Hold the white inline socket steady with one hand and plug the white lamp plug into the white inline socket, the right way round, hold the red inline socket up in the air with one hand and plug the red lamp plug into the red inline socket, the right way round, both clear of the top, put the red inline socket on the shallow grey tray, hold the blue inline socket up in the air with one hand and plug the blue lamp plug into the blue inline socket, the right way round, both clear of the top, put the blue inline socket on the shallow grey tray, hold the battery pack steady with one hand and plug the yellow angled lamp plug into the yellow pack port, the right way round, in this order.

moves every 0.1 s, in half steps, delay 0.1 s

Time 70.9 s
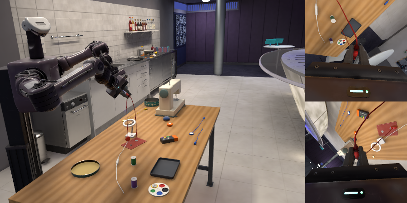C517 R465591574547564560434571475013e398560467 L462591581551582474585459534013e405533670

hold
R489498513504496500500 L497498492
R491498507502496500500 L496498498496502500500
R494498503500498500500 L496496502498500500500
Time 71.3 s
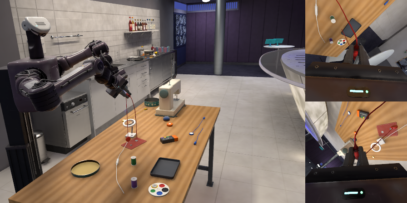C517 R465591574547564560435572475013e398560467 L462591581551582473585459534013e405533670

R498498502 L495496506500500500500
R498498502 L496498504
R498498504 L498498500
hold
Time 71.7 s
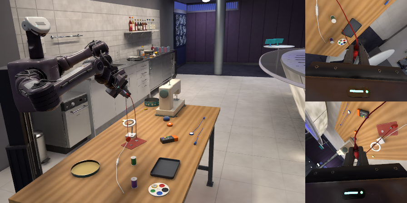C517 R465590574547564561435572475013e398560467 L462591581550582473585459534013e405533670

R496498504
hold
hold
hold
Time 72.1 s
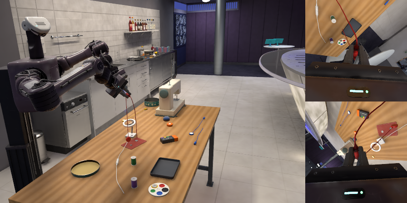C517 R465590574547564560435572475013e398560467 L462591581550582473585459534013e405533670

hold
hold
hold
hold
hold
